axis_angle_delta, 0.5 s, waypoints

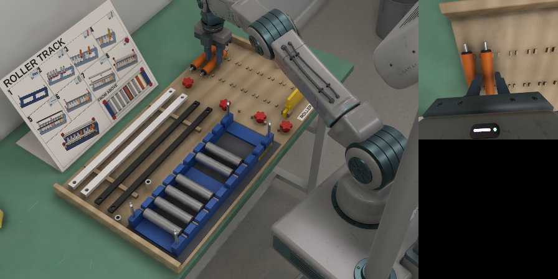R 745 -140 862, 0 0 -100, -98 -20 0, 31. Base. Camera -303 790 2088, 50 -42 -76, -68 -73 -4

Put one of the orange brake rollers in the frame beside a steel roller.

position: 0.0 0.0 -1.5; rotation: -0.01 -0.75 -0.66 0.4; gripper: 0.0
base: 0.0 0.0 0.0
